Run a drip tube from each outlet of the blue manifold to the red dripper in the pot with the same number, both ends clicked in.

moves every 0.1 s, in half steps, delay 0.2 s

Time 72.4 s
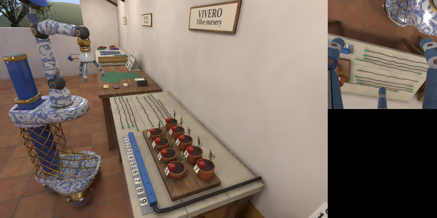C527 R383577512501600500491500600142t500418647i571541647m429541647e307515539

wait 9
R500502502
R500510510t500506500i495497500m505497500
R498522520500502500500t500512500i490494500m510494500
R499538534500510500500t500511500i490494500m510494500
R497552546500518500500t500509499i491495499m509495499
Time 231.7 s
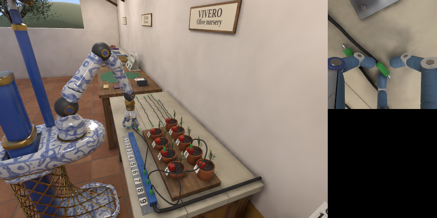C527 R446669509500600500416500555030t500478632i520511632m480511633e418535482

hold
hold
Rt500495503
hold
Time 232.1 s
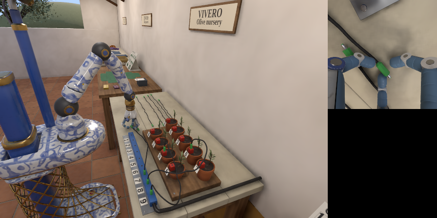C527 R446669509500600500416500555030t500477632i520511632m480511633e418535482

hold
hold
hold
hold
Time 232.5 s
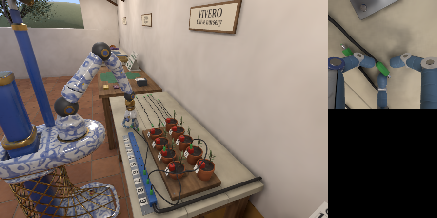C527 R446669509500600500416500555030t500477632i520511632m480511633e418535482

hold
hold
hold
R493502497500496500500
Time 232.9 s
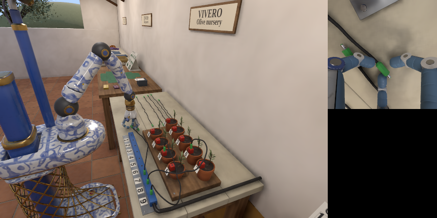C527 R446669509500600500416500555030t500477632i520511632m480511633e418535482

R485502494500492500500
R482502495499492502500
R486502497501494503500
R493498497501494503500t500500502
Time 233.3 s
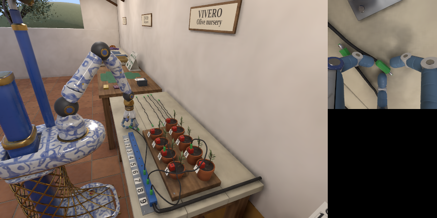C527 R444669508501600500414501551033t500474634i520511632m480511633e417534482

R500494496500492500500t500501502
R508494495500490500500t500502501
R512496496499492502500t500502500e503500497
R510498497t500502499
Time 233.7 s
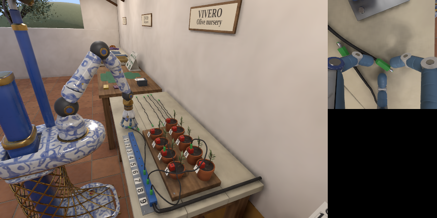C527 R443668508501600500411501545032t500474635i520511632m480511633e417534481

R504500500500498500500t500502498
Rt500501498
hold
hold
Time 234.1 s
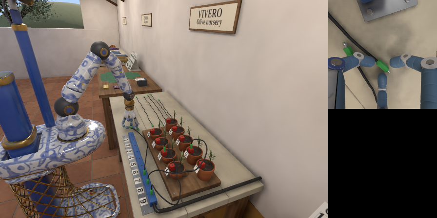C527 R445668507500600500410500543030t500477633i520511632m480511633e417534481

hold
hold
hold
hold
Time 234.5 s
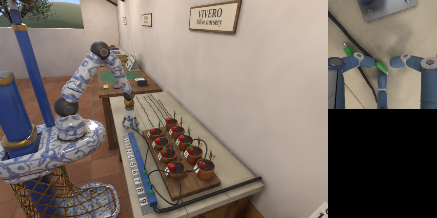C527 R445668507500600500410500543030t500477633i520511632m480511633e417534481

R508500501500486500500
R517500500500474500500
R517502500500476500500
R509506499502480501500
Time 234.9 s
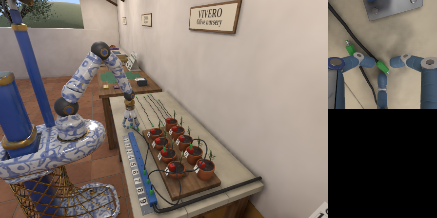C527 R447668507500600500406500534030t500477633i520511632m480511633e419534480

R501508496500486500500
R493508491500494500500
R487508489500494500500
R488510487499492502500
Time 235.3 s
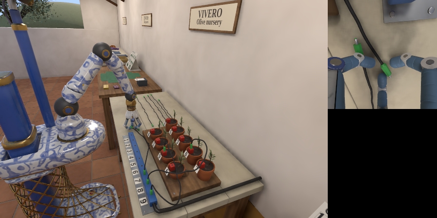C527 R447668506501600500403501523030t500478632i520511632m480511633e420535479

R490510488501494503500
R491508490501496503500
hold
Rt500498501
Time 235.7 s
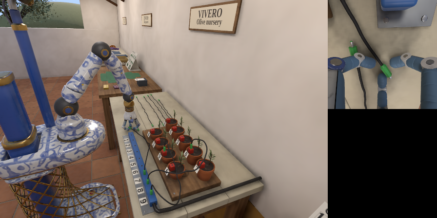C527 R445669504501600500402501519030t500478632i520511632m480511633e419534478

R500500500499500502500t500499500
hold
Rt500501500
hold
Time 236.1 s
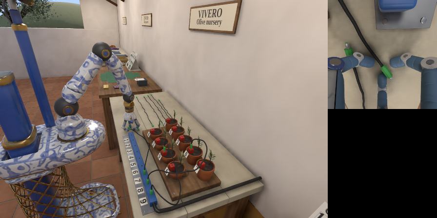C527 R445670504500600500402500519031t500476633i520511632m480511633e420535478

hold
hold
hold
hold
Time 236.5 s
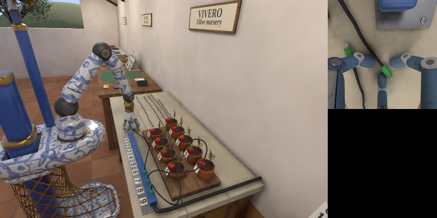C527 R445670504500600500402500519030t500477633i520511632m480511633e420535478

R500504500
R500510500t500503500i498499500m503499500
Rt500505500i496498500m504498500
hold
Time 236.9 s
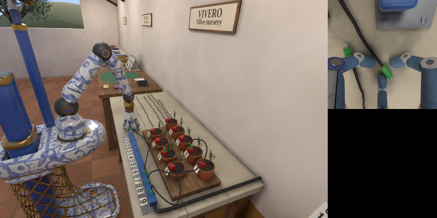C527 R445670504500600500402500519029t500478632i520511632m480511632e420535478

R499508497i496498501m503498501
Rt500502501i497498501m503498501
Rt500502501i497498501m503498501
Rt500503501i497498501m503498501
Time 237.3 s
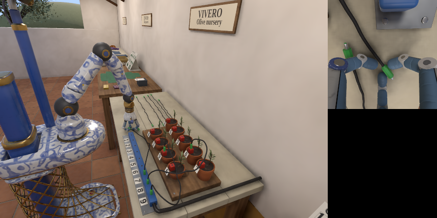C527 R445670504500600500402500519019t500483632i515509632m485509632e420535478

Rt500503501i501500501m499501501
Rt500503501
Rt500503501
Rt500503501
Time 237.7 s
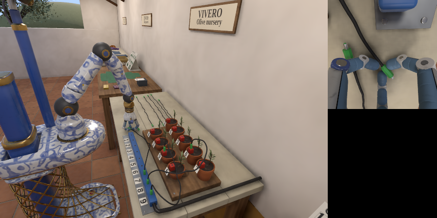C527 R445670504500600500402500519015t500487632i514509632m486508632e420535478

Rt500503501i501500501
Rt500503501
Rt500503501
Rt500503501
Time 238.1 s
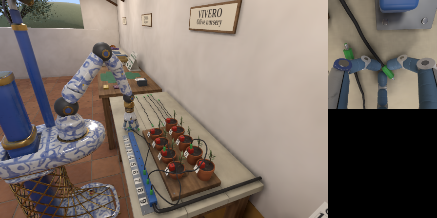C527 R445670504501600500402500519014t500489632i514509632m485509632e420535478

Rt500504501
hold
Rt500504501
Rt500504501
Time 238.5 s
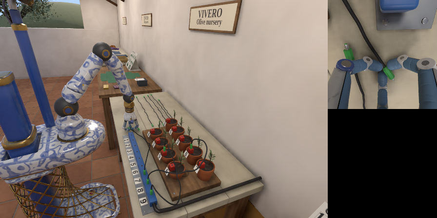C527 R445670504500600500402500519011t500493632i514509632m485509631e420535478

Rt500504501
Rt500504501
Rt500501500i498498500m502499500
Rt500505496i492494495m508495495
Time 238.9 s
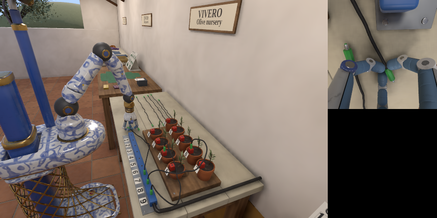C527 R445670504500600500402500519009t500498632i514509632m485509631e420535478

Rt500509493i486491491m514492491
Rt500510492i486491489m513492490
Ri487491490m511494492
Rt500509494
